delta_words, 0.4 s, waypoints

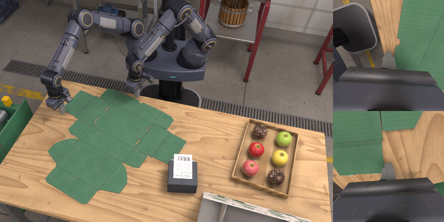R -485 1228 1009, 0 100 1, -50 0 -87, 0. L -126 1228 1125, 0 100 0, -50 0 -87, 0. Base. Camera 1246, 2 77 64, 100 -2 0

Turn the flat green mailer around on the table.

R down 7 tipaway 0 open 1 L down 7 near 1 tipaway 0
